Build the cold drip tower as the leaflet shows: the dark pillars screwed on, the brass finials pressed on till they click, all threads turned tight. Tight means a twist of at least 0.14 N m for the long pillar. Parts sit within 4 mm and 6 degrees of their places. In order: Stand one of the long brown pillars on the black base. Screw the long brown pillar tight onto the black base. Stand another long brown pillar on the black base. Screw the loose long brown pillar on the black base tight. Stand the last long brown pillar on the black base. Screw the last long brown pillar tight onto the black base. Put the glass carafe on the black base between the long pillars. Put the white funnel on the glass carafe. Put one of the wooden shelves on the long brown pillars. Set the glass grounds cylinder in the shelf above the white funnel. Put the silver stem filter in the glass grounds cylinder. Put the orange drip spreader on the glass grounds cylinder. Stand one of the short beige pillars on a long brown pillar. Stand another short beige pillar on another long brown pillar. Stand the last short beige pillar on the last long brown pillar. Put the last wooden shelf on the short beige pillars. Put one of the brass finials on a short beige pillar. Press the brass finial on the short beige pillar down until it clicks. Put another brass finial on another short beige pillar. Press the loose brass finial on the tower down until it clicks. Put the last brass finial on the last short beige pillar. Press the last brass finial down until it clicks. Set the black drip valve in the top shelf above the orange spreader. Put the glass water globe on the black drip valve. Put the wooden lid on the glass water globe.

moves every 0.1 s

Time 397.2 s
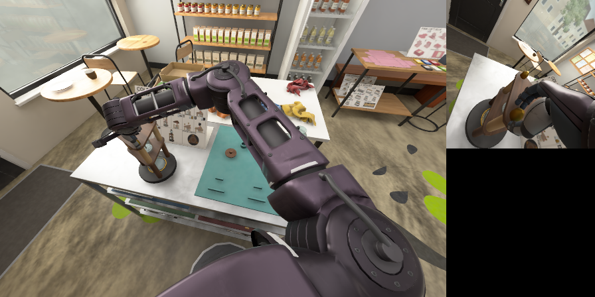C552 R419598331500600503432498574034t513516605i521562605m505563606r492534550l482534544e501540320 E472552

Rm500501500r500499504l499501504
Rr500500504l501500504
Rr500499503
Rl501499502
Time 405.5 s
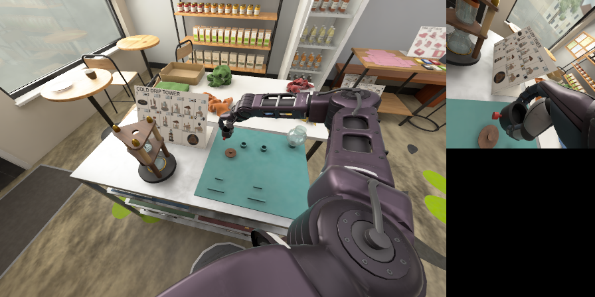C552 R498616366501600500436501577041t512512604i520565605m505566605r491535547l482535543e569552317 E472552

R450476489500504501500
R451477489500504500500e467490515
R451477489500503500500e463489514
R451477490500503500500e461488512
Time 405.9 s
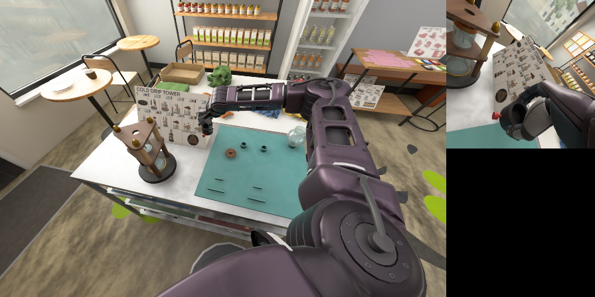C552 R477606361500600499440501580041t512512604i520565605m505566605r491535547l482535543e554549323 E472552

R451476490500504500500
R451476489501504500500
R451477489501503500500
R451477489500503500500t502516497r500501500
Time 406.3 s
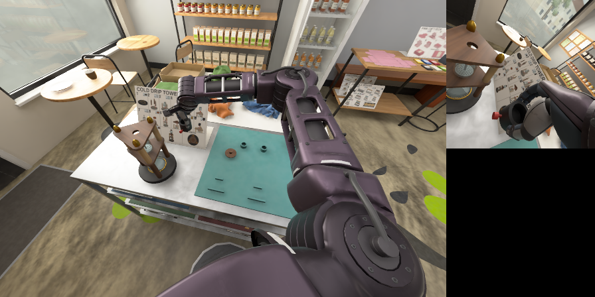C552 R455596357500600500445500583041t512512604i520565605m505566605r491535547l482535543e535545326 E472552

R451476489500504500500
R452476489501504500500e451487495
R451477489501503500500e450487491
R451478489501503501500e452488487
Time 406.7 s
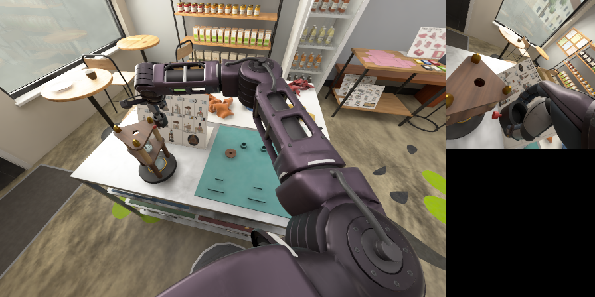C552 R434587353500600499450501586041t513512604i520565605m505566605r491536547l482535543e514540324 E472552

R452483489500503501500
R456488490501504500500
R464493491501503500500
R473495493
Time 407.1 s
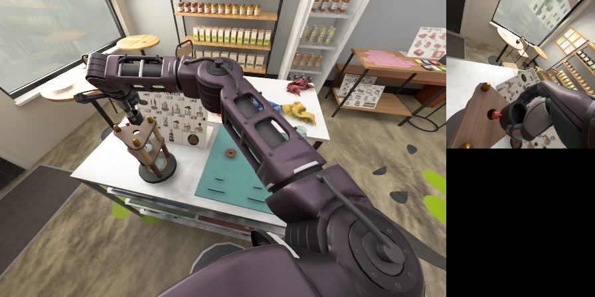C552 R416581349500600499454501589041t513512604i520565605m505566605r491536547l482535543e494538316 E472552

R483497495501501501500
R491498497
R496499499500501500500
hold
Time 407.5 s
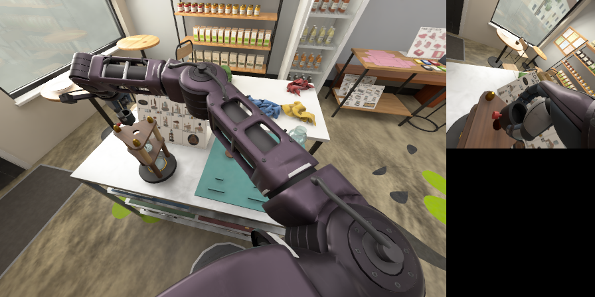C552 R410580348500600499455500589041t513512604i520565605m505566605r491536547l482535543e488538313 E472552

hold
hold
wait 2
R501499498t500515498i500492499
hold
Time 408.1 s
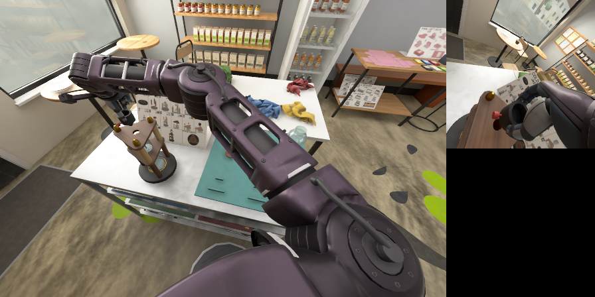C552 R411580348500600499455501589041t513512604i520565605m505566605r491536547l482535543e488538313 E472552

hold
hold
hold
hold
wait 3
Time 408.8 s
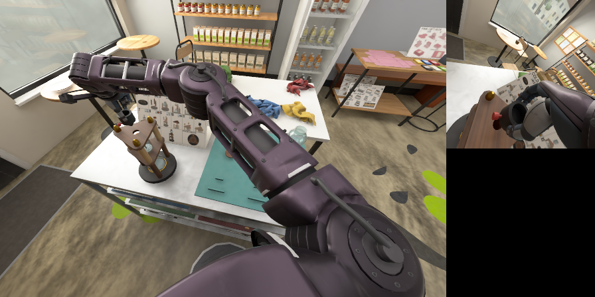C552 R411580348500600499455500589041t512512604i521565605m506566605r491536547l482535543e488538313 E472552

R500505498501502500500
R500512497501503499500t502516498
R500516497501503499500
R500518498
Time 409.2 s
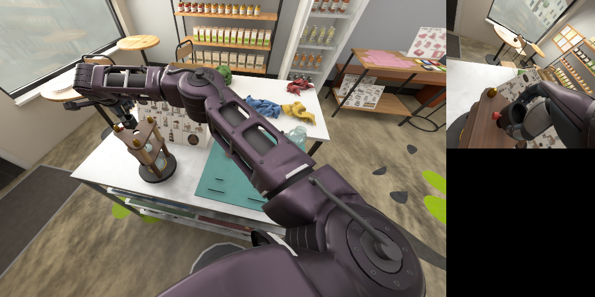C552 R411586348501600501459500591041t512512605i521565605m506566605r491536547l482535543e488541313 E472552

R500515499
R501510499
R501510498
R500512498
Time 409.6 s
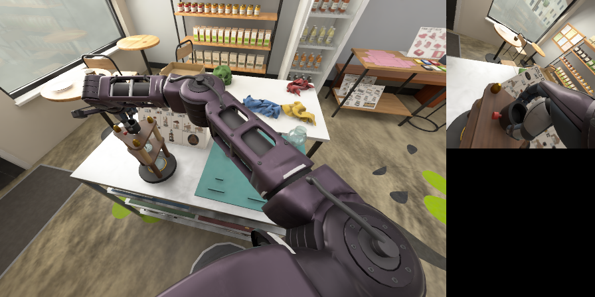C552 R411591348501600501459500591041t512512605i521565605m506566605r491536547l482535543e488544313 E472552

R499511499e498503499
R500508499
R500503498
hold
hold
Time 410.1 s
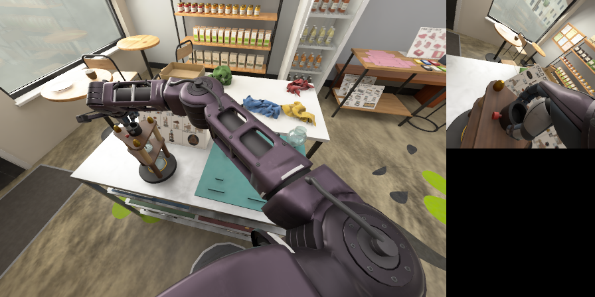C552 R411595348501600501459500591041t512512605i521565605m506566605r491536547l482535543e488545313 E472552

hold
R500499499t501508499i499496499m500496499
R500498499t501500500i500500501m500499500
Rt500498500i500502500m500502500
R500498499t500496500i500504500m500504500
Rt500491500i500511500m500511500r500500501l500500501
